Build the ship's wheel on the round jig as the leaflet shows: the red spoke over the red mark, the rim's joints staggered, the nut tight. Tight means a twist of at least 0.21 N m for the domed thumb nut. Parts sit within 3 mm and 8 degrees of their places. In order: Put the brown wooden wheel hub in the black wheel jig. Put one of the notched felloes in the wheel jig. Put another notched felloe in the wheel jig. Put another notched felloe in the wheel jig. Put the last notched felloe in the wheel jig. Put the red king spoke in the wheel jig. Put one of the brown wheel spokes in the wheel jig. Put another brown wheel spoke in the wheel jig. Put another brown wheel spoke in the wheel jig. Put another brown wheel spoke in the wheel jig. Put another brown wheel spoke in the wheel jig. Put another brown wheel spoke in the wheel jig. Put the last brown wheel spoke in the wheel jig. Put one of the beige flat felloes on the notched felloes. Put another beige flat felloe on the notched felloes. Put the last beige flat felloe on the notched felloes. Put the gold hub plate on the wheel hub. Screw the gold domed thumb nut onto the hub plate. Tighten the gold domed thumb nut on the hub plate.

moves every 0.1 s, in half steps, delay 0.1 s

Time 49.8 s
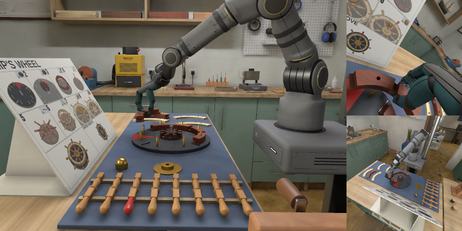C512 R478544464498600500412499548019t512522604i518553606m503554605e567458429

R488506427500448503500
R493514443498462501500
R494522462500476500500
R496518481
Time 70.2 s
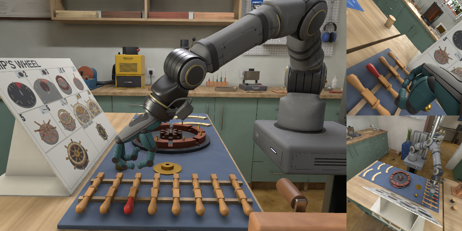C512 R483553364507600500400507499001t515529589i516549590m505537561e572474401

R500516500500504500500
Rt500499500e504508492
R500500503
hold
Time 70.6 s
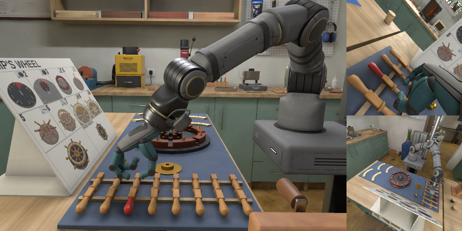C512 R483556364507600500400507502008t515525591i515554591m505537562e572478398

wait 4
R500498503
hold
hold
R500510503
R500520503
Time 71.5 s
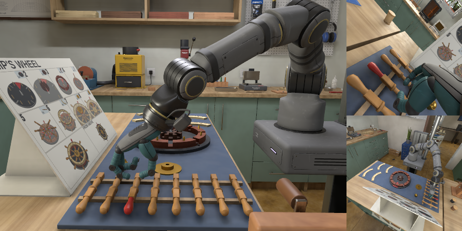C512 R483557364507600500400507502008t515525591i515554591m505537562e572478397

R498530504
R498530504
R500520503
hold
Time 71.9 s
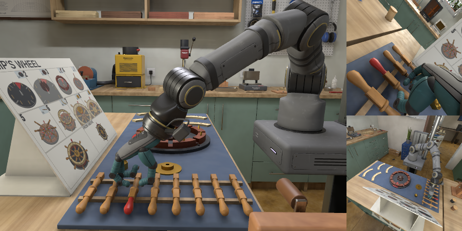C512 R483561364507600500400507502008t515525591i515554591m505537562e571480397

R501502502
hold
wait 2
Rt500505500i500495500
hold
